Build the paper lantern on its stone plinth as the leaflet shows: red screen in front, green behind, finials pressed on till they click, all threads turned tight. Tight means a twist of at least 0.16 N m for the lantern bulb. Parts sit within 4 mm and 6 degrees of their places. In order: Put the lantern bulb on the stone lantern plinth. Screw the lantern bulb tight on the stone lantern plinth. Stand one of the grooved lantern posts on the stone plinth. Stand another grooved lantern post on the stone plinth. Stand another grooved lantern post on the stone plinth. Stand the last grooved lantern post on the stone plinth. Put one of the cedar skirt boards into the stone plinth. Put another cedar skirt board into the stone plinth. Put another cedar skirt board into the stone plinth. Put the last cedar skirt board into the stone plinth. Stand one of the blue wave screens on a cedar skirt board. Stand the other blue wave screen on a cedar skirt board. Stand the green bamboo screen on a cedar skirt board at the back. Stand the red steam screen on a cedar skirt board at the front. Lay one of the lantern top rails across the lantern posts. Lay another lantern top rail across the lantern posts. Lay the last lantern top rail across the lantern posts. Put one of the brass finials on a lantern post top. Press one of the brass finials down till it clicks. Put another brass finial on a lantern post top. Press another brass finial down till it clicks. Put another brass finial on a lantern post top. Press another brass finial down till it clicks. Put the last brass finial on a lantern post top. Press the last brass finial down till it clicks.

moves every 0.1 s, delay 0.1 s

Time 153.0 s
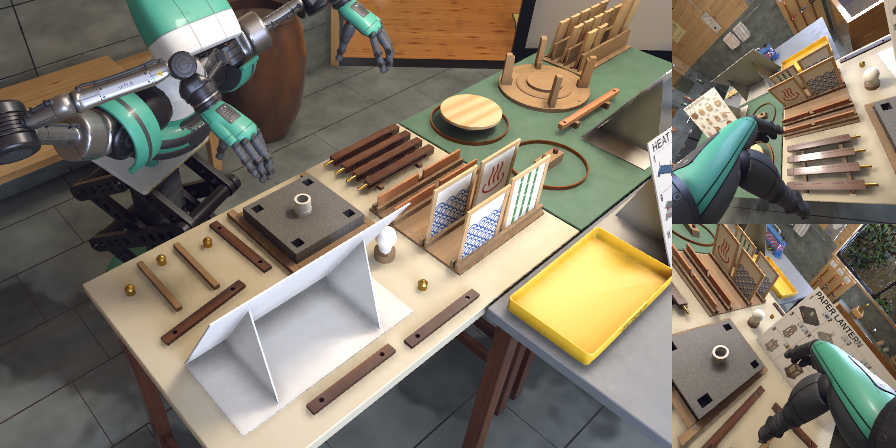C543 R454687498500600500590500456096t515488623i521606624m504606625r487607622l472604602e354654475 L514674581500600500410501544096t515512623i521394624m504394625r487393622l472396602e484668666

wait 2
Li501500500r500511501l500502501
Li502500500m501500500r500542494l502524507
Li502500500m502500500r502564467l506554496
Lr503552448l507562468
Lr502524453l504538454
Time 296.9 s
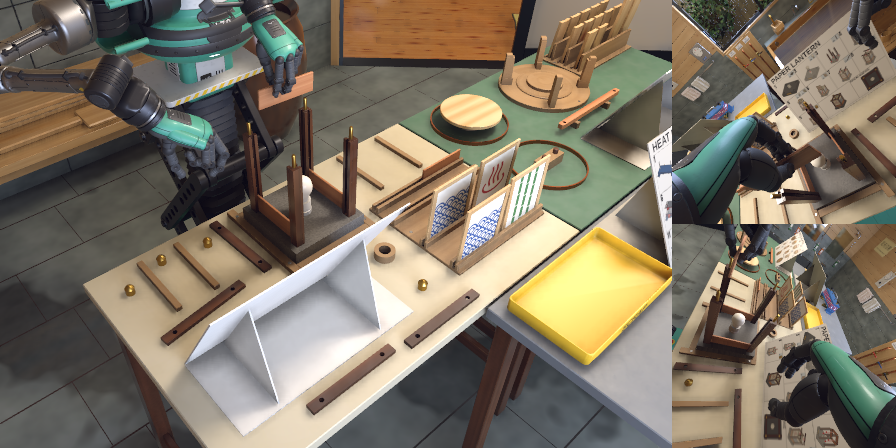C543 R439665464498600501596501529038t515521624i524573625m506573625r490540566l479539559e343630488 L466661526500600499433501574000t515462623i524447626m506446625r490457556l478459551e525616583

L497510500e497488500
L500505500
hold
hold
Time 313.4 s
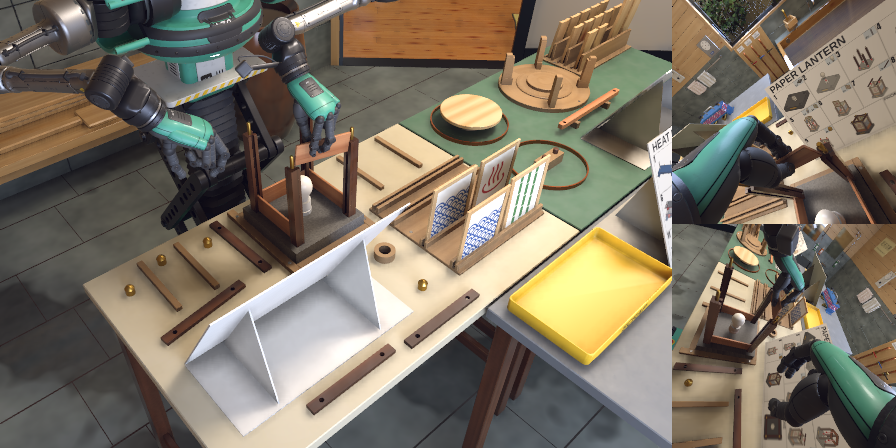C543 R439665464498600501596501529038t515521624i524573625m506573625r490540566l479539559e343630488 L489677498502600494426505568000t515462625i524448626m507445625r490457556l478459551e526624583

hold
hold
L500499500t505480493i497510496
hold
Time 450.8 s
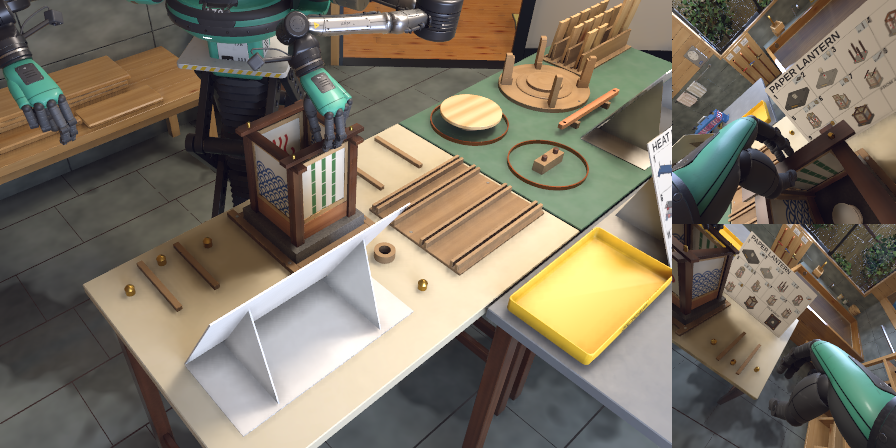C543 R370665493500600500572500430036t515521624i524572625m506572625r490540566l479539560e316634582 L494676502502600498434503575017t514472624i524440625m506440625r490457556l478458551e552636561

hold
L500501501
L500500500
hold
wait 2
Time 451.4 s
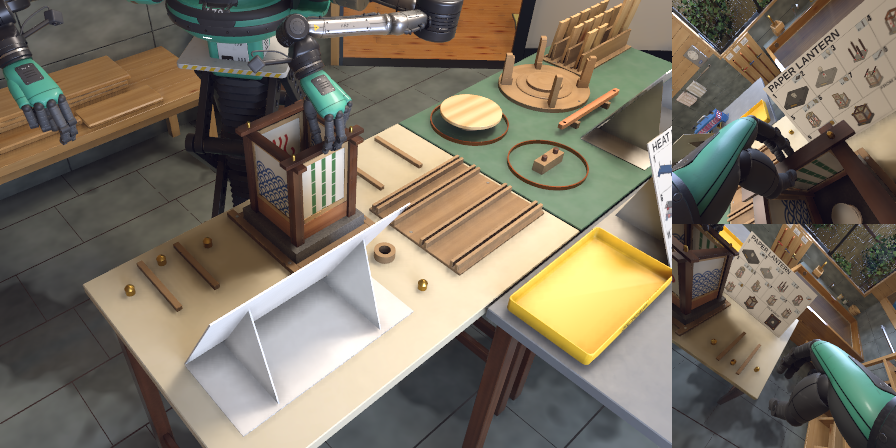C543 R370665493500600500572500430036t515521624i524572625m506572625r490540566l479539560e316634582 L494677502502600498434503575017t514472624i524440625m506440625r490457556l478458551e552636561

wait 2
R505508499 Lt501492498i499503499m500504498
R511519498500501500500 Lt500499500i500501500m500501500
R518534496500503500500 Lt500501500i500499500m500499500
R524545495500505500500 L500498500t500502500i500498500m500498500
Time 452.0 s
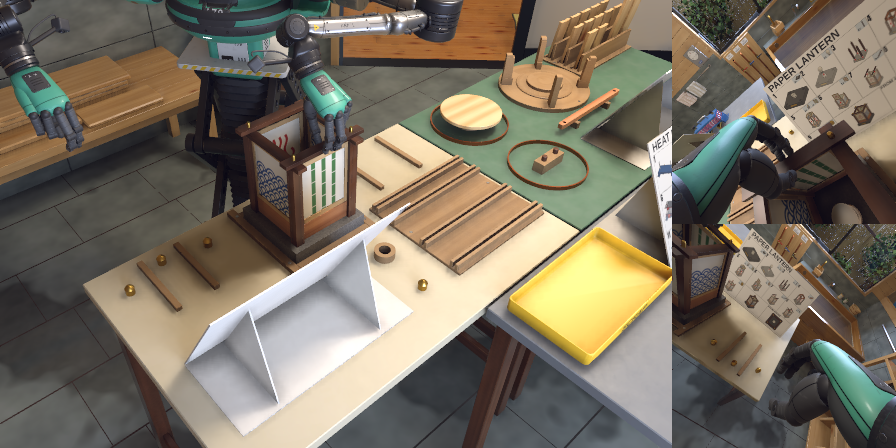C543 R372671492500600500571500430036t515521624i524572625m506572625r490540566l479539560e317635582 L494677502502600498434503575019t514473624i524439625m506439626r490457556l478458551e552636561

R529553493500505500500 L500490500t500502500i500498500m500498500
R531558493499506500500 L501478501500501500500t500502500i500497500m500497500
R531560493499506500500e514519486 L502462502t500507500i500491500m500490500r500501502l500501501
R531558493499506500500 L504449503t501505500i500491500r500502506l501503503
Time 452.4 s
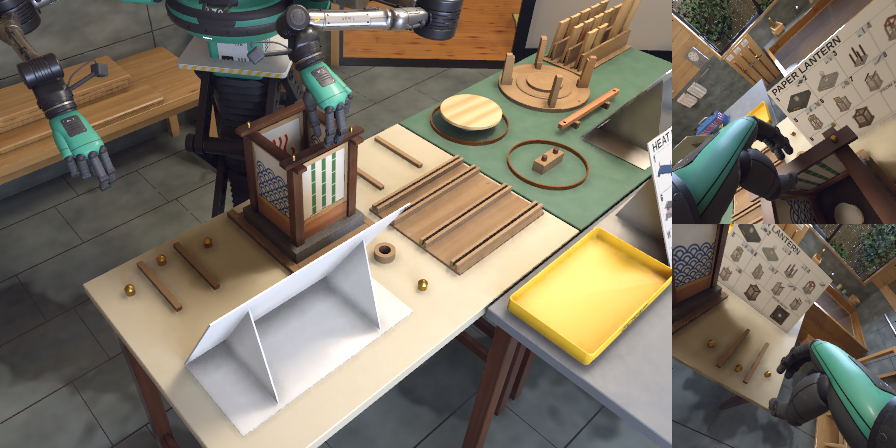C543 R385694490500600501565500424036t515521624i524572625m506572625r490540566l479539560e320643578 L494671502502600498435503576024t514476624i524436625m506436626r490457556l478458551e552635561

R528551494499505501500 L507448504t501502500r500501504l501502506
R524545496500504501500 L509454504i500497500r500502504l501501504e502479502
R522539496500504500500e510511493 L510457503r500501505l500500502e503470506
R521536496499504500500e517516490 L512455502l500500502e503468509
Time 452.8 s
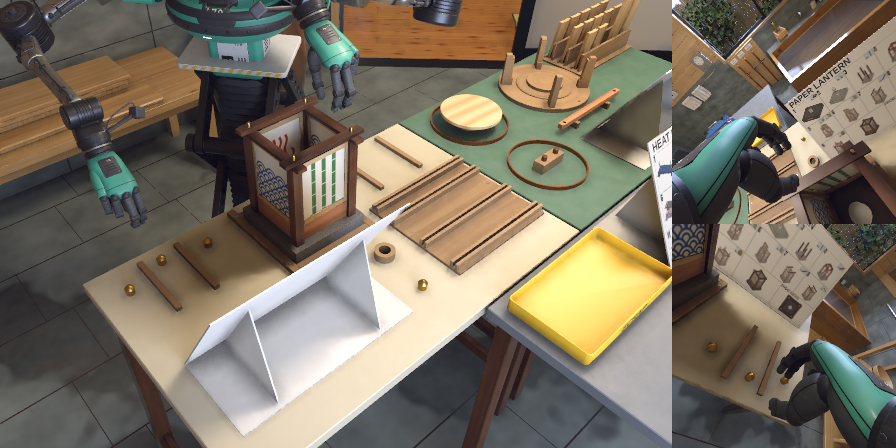C543 R396715488500600501560501420036t515521624i524572625m506572625r490540566l479539560e328651571 L497650503502600498435503576036t515479624i524428625m506428626r490460561l478460556e552629561

R519533496499503500500 L514453501r500499503e502470511
R517529497499503500500 L518450498500501500500r500500502e502472512
R511525499 L524447493500504500500l500500502e502482510
R506517499 L528448488500511500500r500500501e502489509
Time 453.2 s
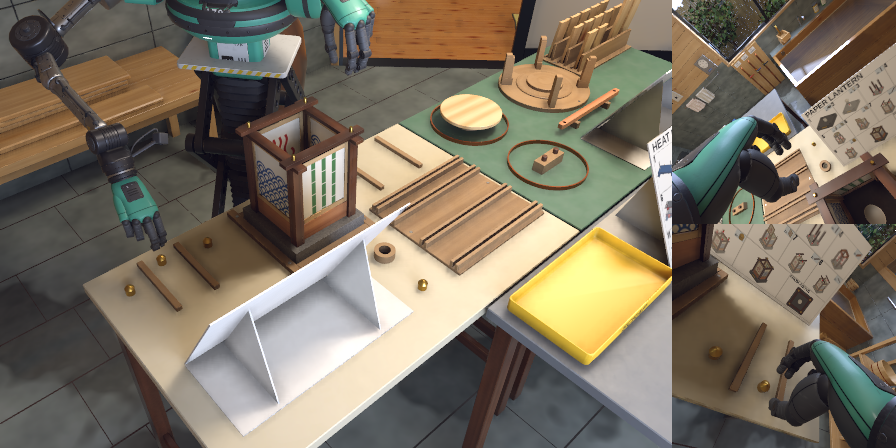C543 R404729486500600500556500417036t515521624i524572625m506572625r490540566l479539560e336659567 L505627503502600498437502577036t515479624i524428625m506428626r490460566l478460558e554615566

R502509499500501500500 L531459483500519500500l501500501e505500510
L532474483500525500500e508508513
L534490487500527500500l501501501
L534502497500526501500
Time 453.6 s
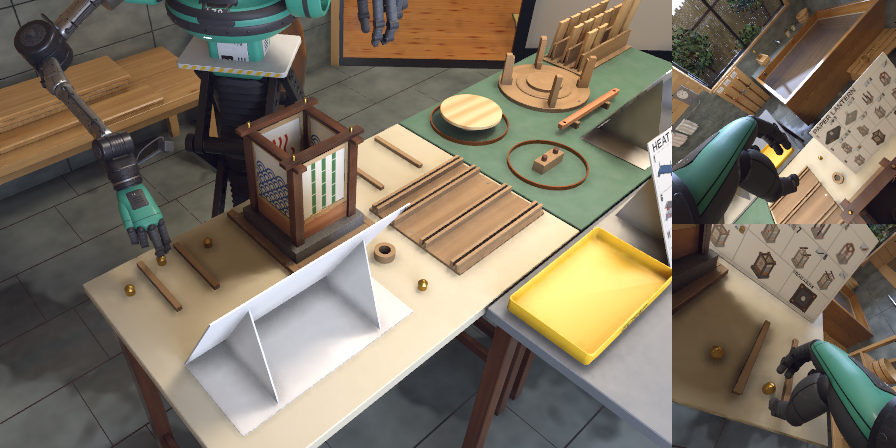C543 R405732486500600500555501417036t515521624i524572625m506572625r490540566l479539560e337660567 L516615497501600499460501592036t515479624i524428625m506428626r490460566l479460559e555615569

L535514510500522501500
R500499501 L535523524500516500500
L535529538500508500500
L534532548e506542552
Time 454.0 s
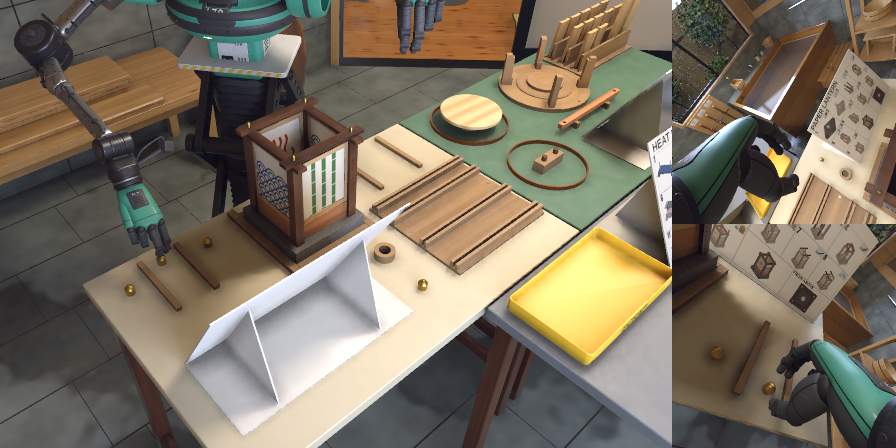C543 R405732486500600500555501417036t515521624i524572625m506572625r490540566l479539560e337660567 L531622503500600499487501599036t515479624i524428625m506428626r490460566l479461560e561625582

L532532554e499546552
L529531555e492547551
L527530555e486543554
L526530555e479534557
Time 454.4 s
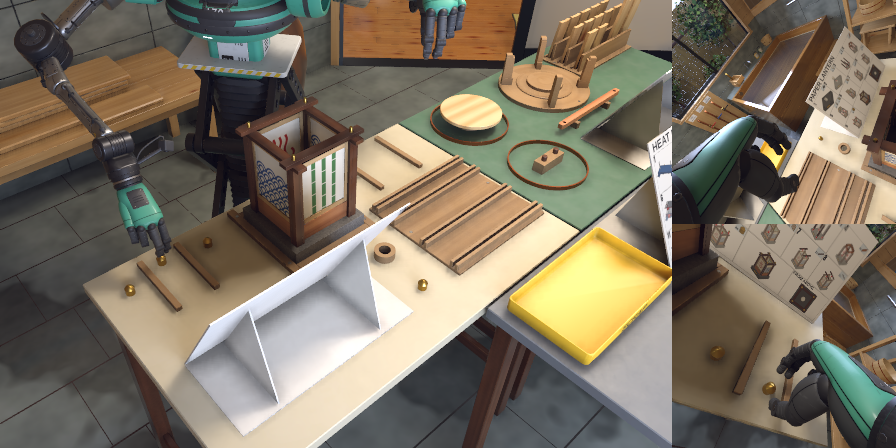C543 R405731486500600500555500417036t515521624i524572625m506572625r490540566l479539560e337660567 L544636525500600499488501599036t515479624i524428625m506428626r490460566l479461560e561644605

L525528553e475529552
L521523546e474526541
L515519534e479520525
L509511520
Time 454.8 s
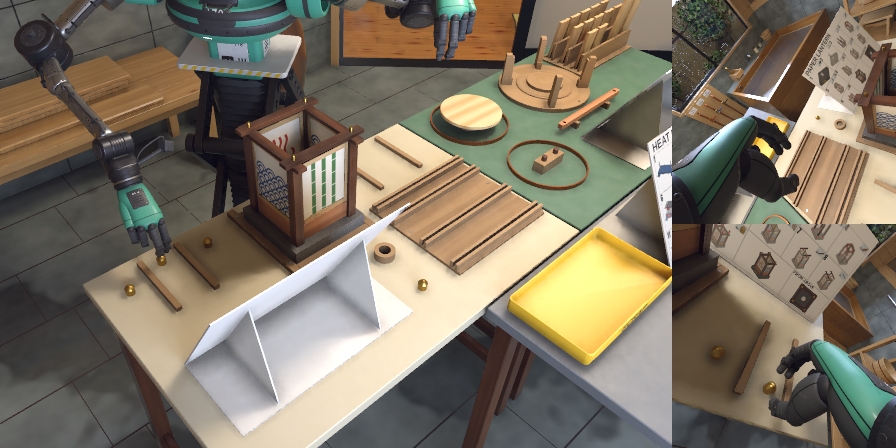C543 R405732487500600500555500417036t515521624i524572625m506572625r490540566l479539560e337660567 L554647546500600499488501599036t515479624i524428625m506428626r490460566l479461560e551659626

L504505508
L501501502
hold
hold
R500505500
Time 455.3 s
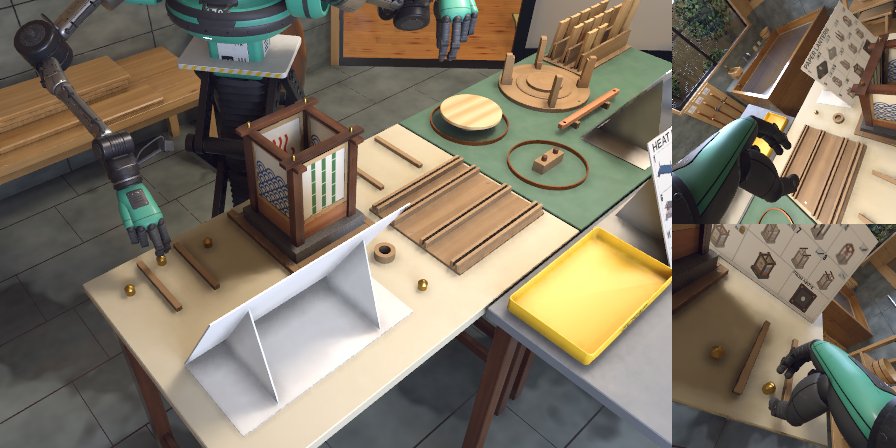C543 R405732486500600500555501417036t515521624i524572625m506572625r490540566l479539560e337660567 L555649549500600500488500599036t515479624i524428625m506428626r490460566l479461560e547662630

R501511500
R501517500
R500519500
R500518501
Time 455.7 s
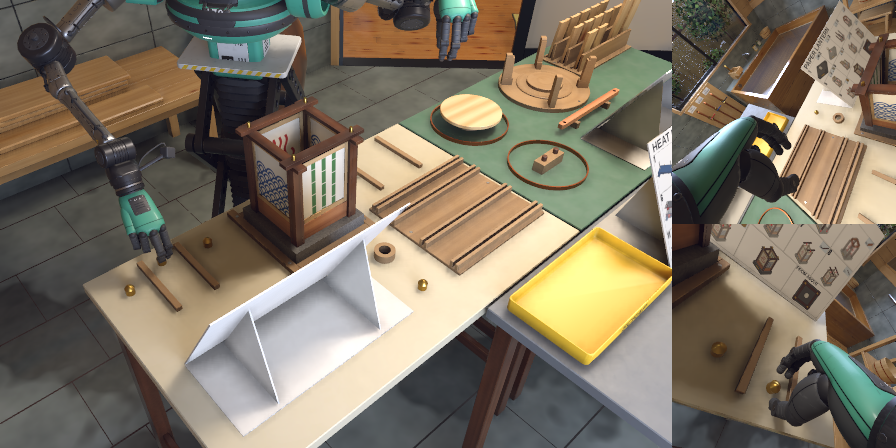C543 R405737486500600500555501417036t515521624i524572625m506572625r490540566l479539560e338662567 L555649549500600500488500599036t515479624i524428625m506428626r490460566l479461560e547662630

R500514500
R500508500500500501500
hold
hold
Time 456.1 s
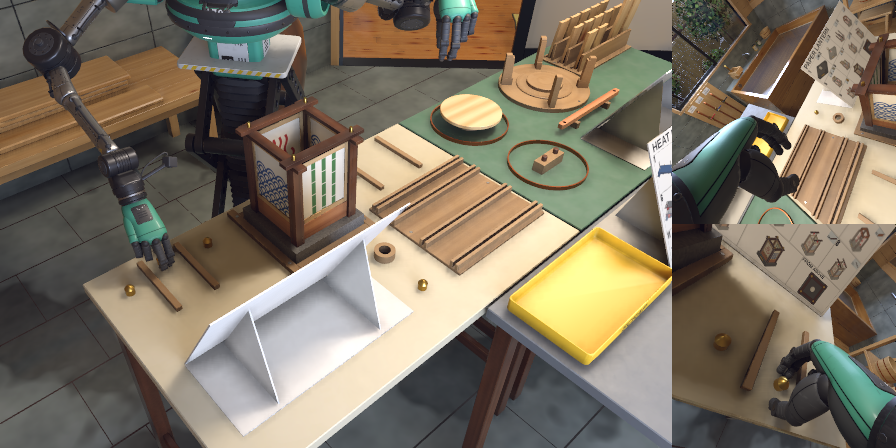C543 R405742486499600501555501417036t515521624i524572625m506572625r490540566l479539560e340664567 L555649549500600500488500599036t515479624i524428625m506428626r490460566l479461560e547662630

hold
L500500500
Rt501508500i497495500m498494500
Rt501511500i499494499
Rt502517497i499491498m498491497
Rt502518496i500491497m499491496
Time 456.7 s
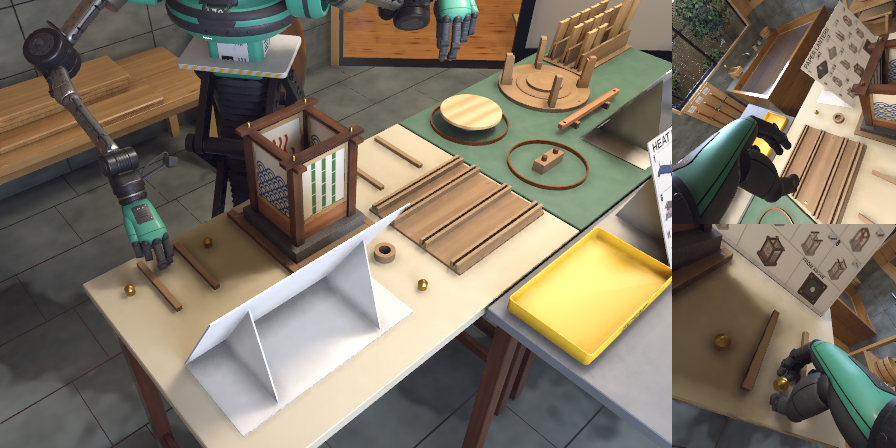C543 R405742486499600500555501417019t516532624i522566624m504566625r490540566l479539560e340664567 L555650549500600500488500599036t515479624i524428625m506428626r490460566l479461560e547662630

Rt502517495i499491497m500491496
Rt502517495i499491497m500491496
Rt501519493
Rt500520492i500491497
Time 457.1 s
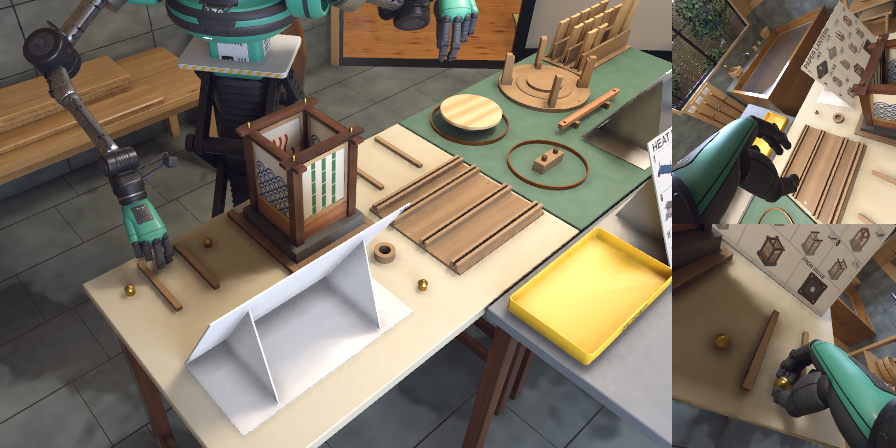C543 R405742486499600500555501417011t518537623i522563623m504563623r490540566l479539560e340664567 L555650549500600500488500599036t515479624i524428625m506428626r490460566l479461560e547662630

hold
Rt499519492
hold
hold
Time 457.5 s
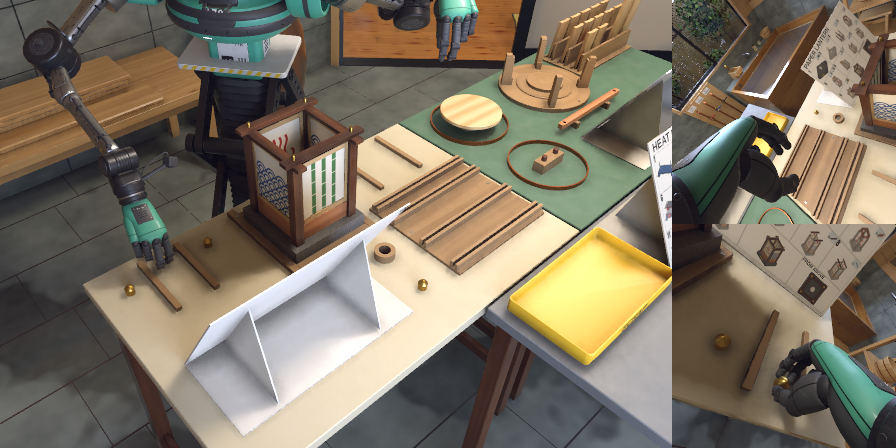C543 R405742486499600500555501417010t518538623i523563623m503563623r490540566l479539560e340664567 L555650549500600500488500599036t515479624i524428625m506428626r490460566l479461560e547662630

R500492500
R501483501
R505474503
R510469506
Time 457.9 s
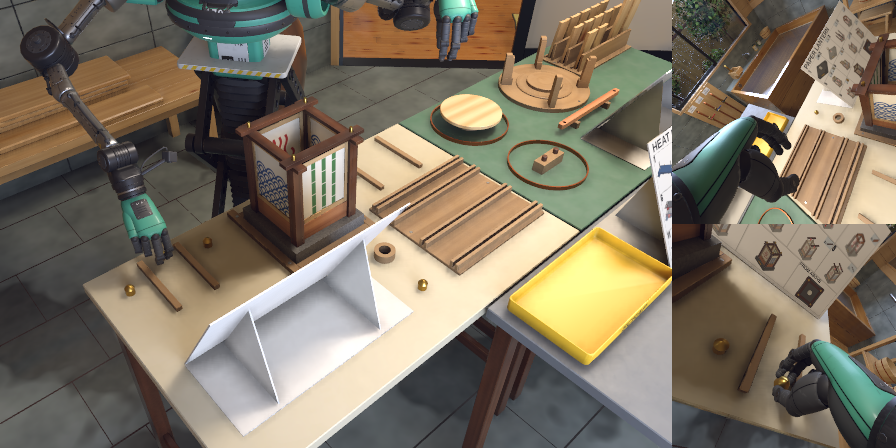C543 R405737487499600500555501417010t517538623i523563623m503563623r490540566l479539560e339663567 L555650549500600500488500599036t515479624i524428625m506428626r490460566l479461560e547662630

R517458509500499499500e492484497
R522449513500498499500
R525444516501498500500
R527443517501498500500
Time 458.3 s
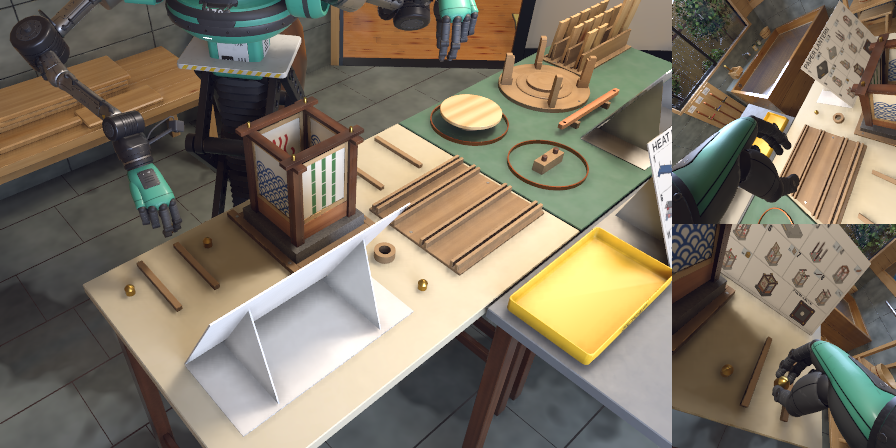C543 R414716492499600500557500418010t517538623i523563623m503563623r490540566l479539560e336656566 L555650549500600500488500599036t515479624i524428625m506428626r490460566l479461560e547662630

R529443518501497499500
R530444519501497499500e505480488
R531446520501497499500e508479486
R532447521e512479484
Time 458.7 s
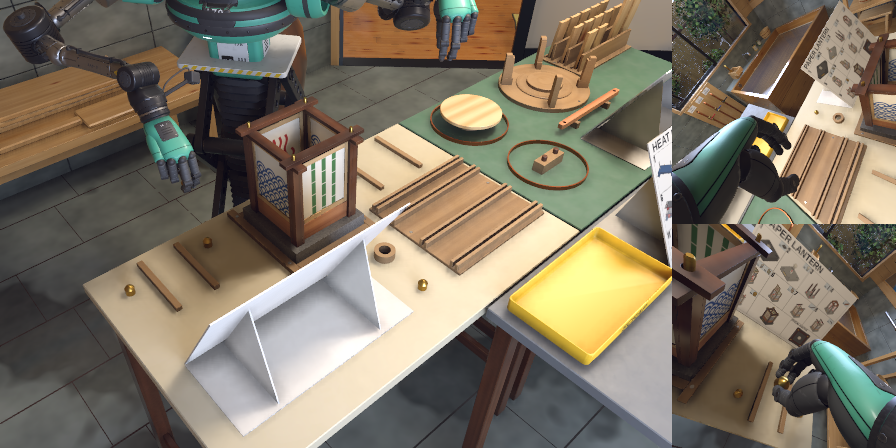C543 R425695499500600501560500420010t517538623i523563623m503563623r490540566l479539560e336650563 L555649549500600500488500599036t515479624i524428625m506428626r490460566l479461560e547662630

R535450523501497500500
R537453525501496500500
R539459528501496499500
R540467530501497499500
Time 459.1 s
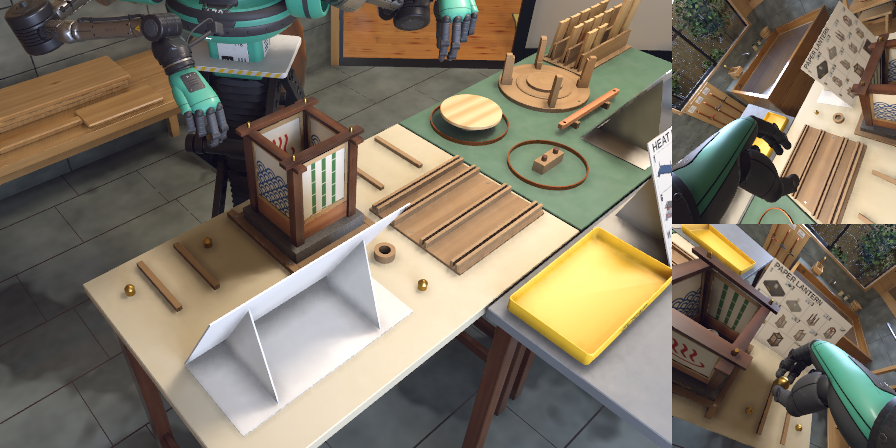C543 R439675509501600501563501423010t517538623i523563623m503563623r490540566l479539560e343642556 L555650549500600500488500599036t515479624i524428625m506428626r490460566l479461560e547662630

R536481528501497499500
R529494523
R518505514500499500500
R508511506500499500500
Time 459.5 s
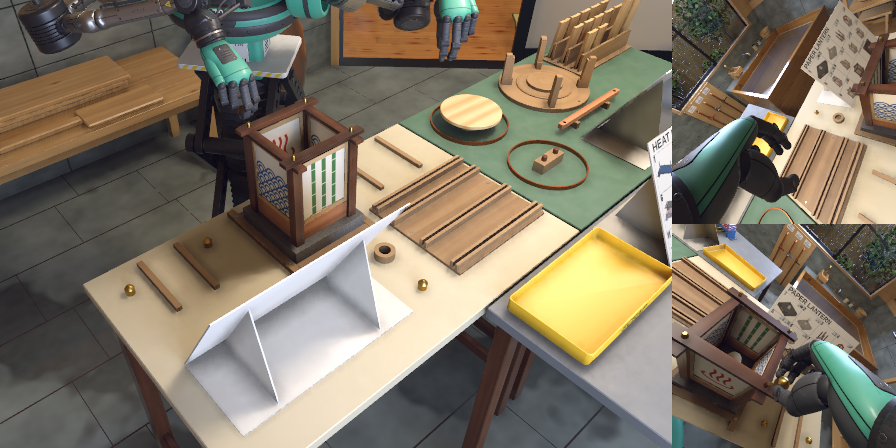C543 R453668520501600502566501425010t517538623i523563623m503563623r490540566l479539560e353638550 L556650549500600500488500599036t515479624i524428625m506428626r490460566l479461560e547662630

R501509501
hold
hold
hold
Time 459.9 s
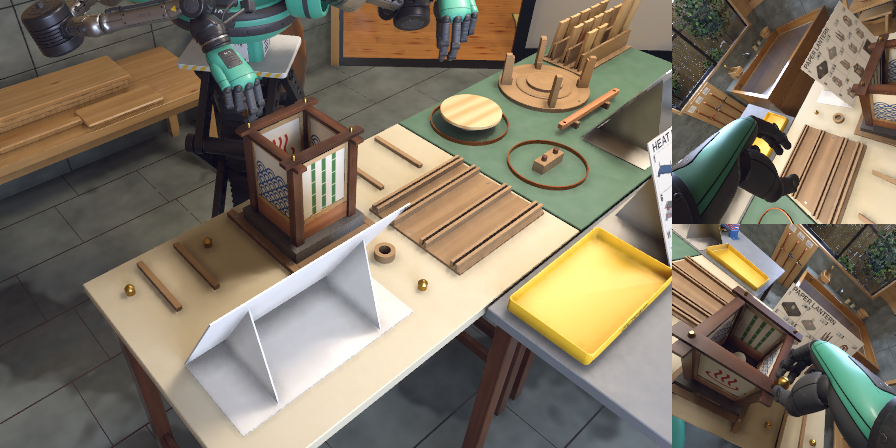C543 R454671520501600502566501425010t517538623i523563623m503563623r490540566l479539560e354640550 L555649549500600500488500599036t515479624i524428625m506428626r490460566l479461560e547662630

hold
R500501501
R500503501e497499501
R500505501499500500500e498499501
R499505500
R499505500
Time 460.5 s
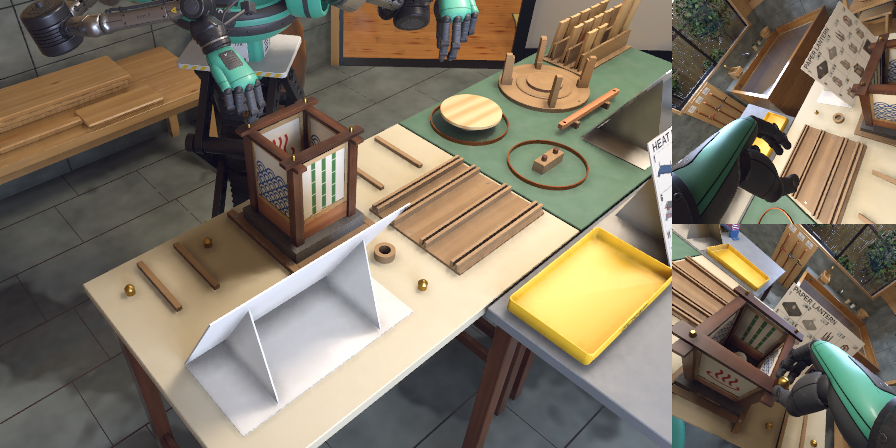C543 R454672521502600502566500425010t517538623i523563623m503563623r490540566l479539560e354639550 L555649549500600500488500599036t515479624i524428625m506428626r490460566l479461560e547662630

R500504500
R500506500
R500499500
hold
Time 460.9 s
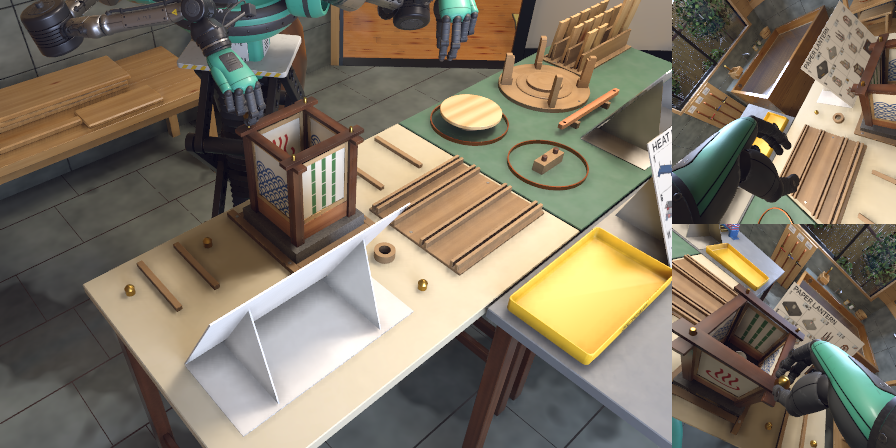C543 R454673521502600501566500425009t517539622i523563623m503563623r490540566l479539560e354640550 L555650549500600500488500599036t515479624i524428625m506428626r490460566l479461560e547662630

hold
hold
hold
hold
R500498500
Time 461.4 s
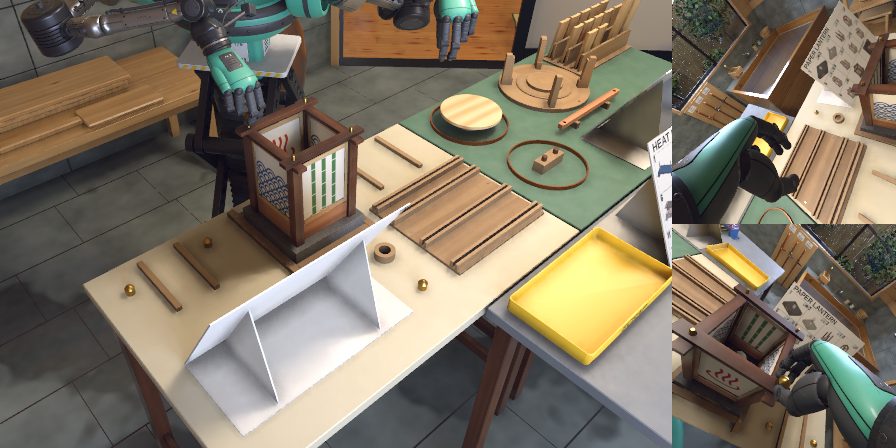C543 R454673521501600501566500425009t517539622i523563623m503563623r490540566l479539560e354640550 L555650549500600500488500599036t515479624i524428625m506428626r490460566l479461560e547662630

R500496500
R500495500
R500495500
hold
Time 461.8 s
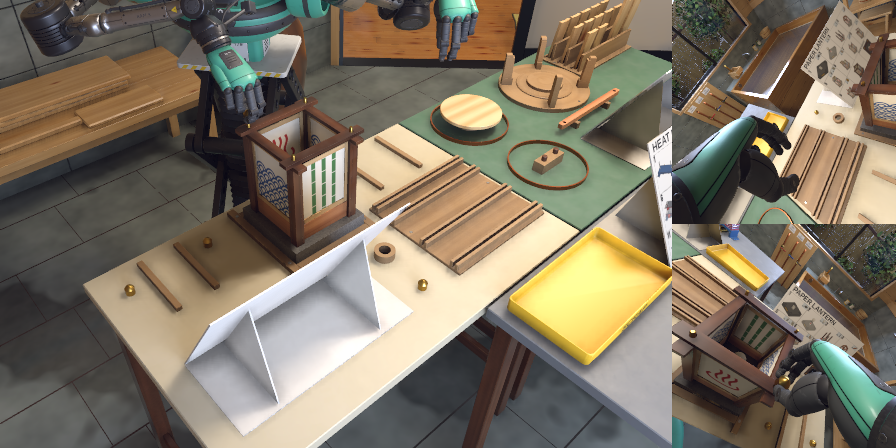C543 R454671521501600502566500425009t517539622i523563623m503563623r490540566l479539560e354639550 L555650549500600500488500599036t515479624i524428625m506428626r490460566l479461560e547662630

R499498500
hold
hold
R499500500501500499500
R499501500
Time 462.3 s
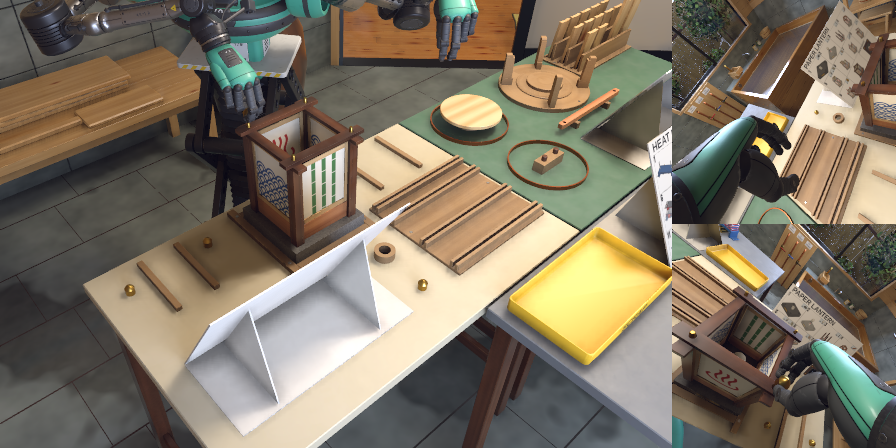C543 R454671521501600501566500425009t517539622i523563623m503563623r490540566l479539560e354639550 L555650549500600500488500599036t515479624i524428625m506428626r490460566l479461560e547662630

R498501500502500499500
R498501500502500499500
hold
hold
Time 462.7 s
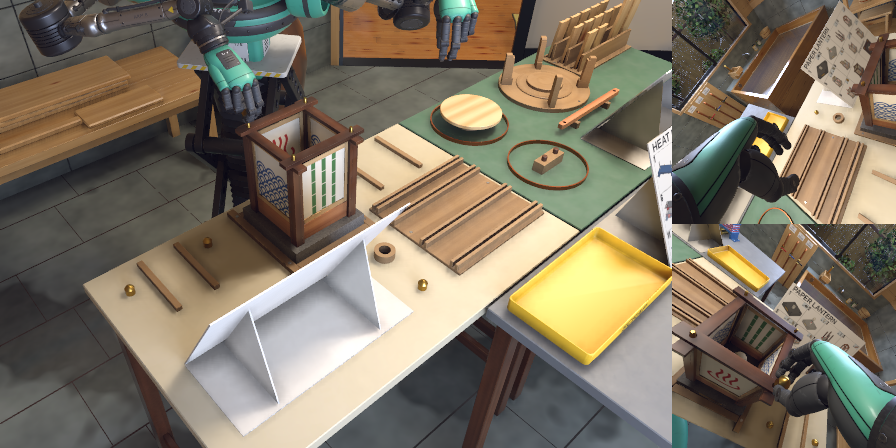C543 R453671521503600504566501425009t517539622i523563623m503563623r490540566l479539560e353640550 L555650549500600500488500599036t515479624i524428625m506428626r490460566l479461560e547662630

hold
R500501500
R500502500
R500504500
R500504500
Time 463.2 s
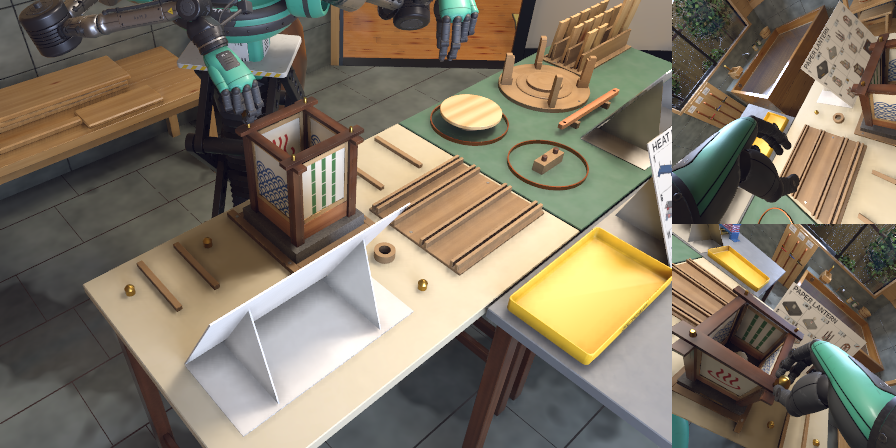C543 R453672520503600504566501425009t517539622i523563623m503563623r490540566l479539560e353641551 L555650549500600500488500599036t515479624i524428625m506428626r490460566l479461560e547662630

R500504500
R500504500
R500505500
R500505500
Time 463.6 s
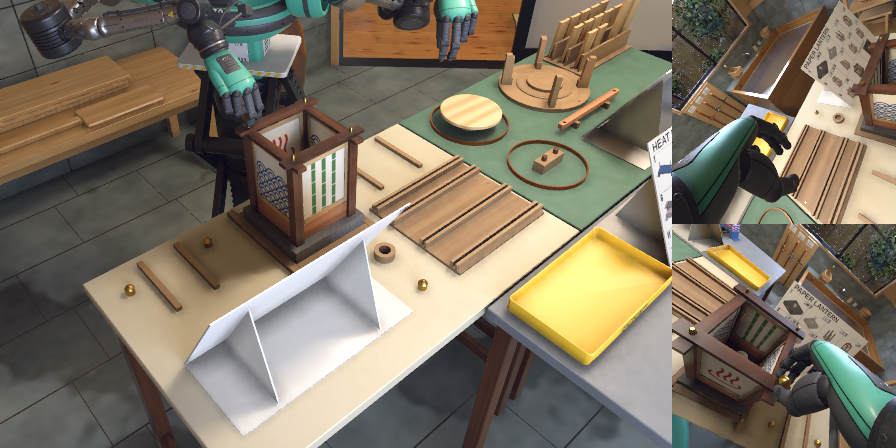C543 R454674520503600504566501425009t517539622i523563623m503563623r490540566l479539560e353641551 L555650549500600500488500599036t515479624i524428625m506428626r490460566l479461560e547662630

R500503500
hold
hold
Rt500513495i499493498m501494498
Rt500505498i500498499m500498499
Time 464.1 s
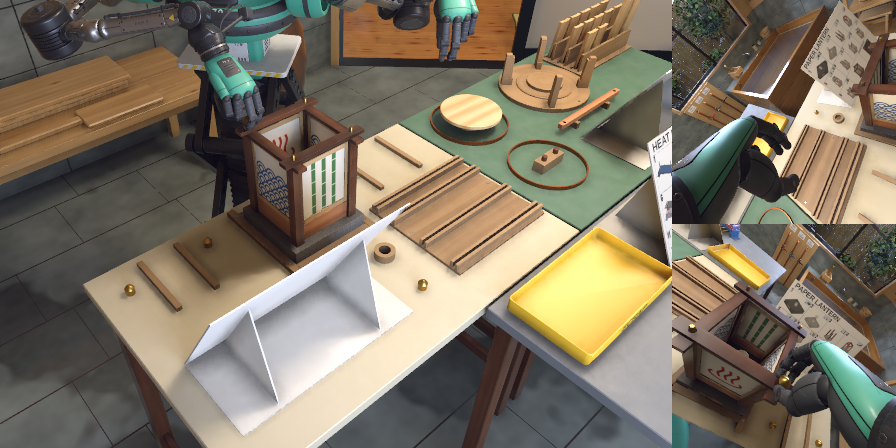C543 R454675520503600504566501425009t517539622i523563623m503563623r490540566l479539560e353642551 L555650549500600500488500599036t515479624i524428625m506428626r490460566l479461560e547662630

Rt500499500i500501500m500501500
R500499500t500499500i500501500m500501500
R500494500t500498500i500502500m500502500
R500489500t500498500i500502500m500502500
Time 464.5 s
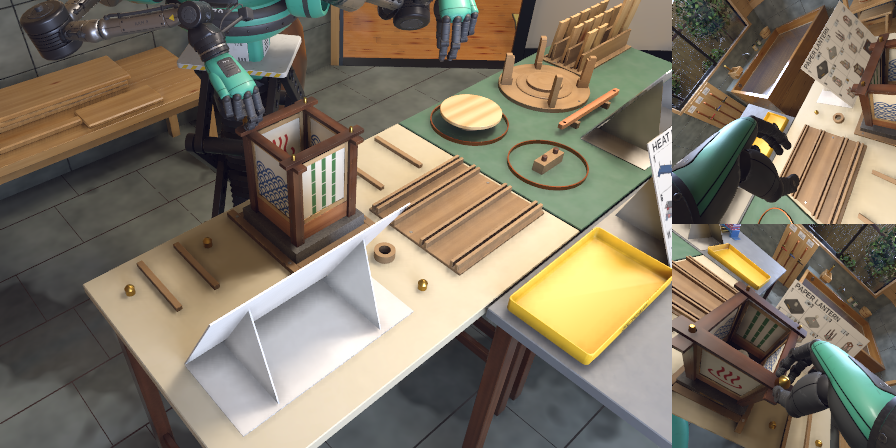C543 R454675520503600504566501425012t517537623i524565624m503565623r490540566l479539560e353642551 L555650549500600500488500599036t515479624i524428625m506428626r490460566l479461560e547662630

R501486499t500497500i500503500m500503500
R501486497
R501491498t500498500
R500497499t499492501i500502501m502502501
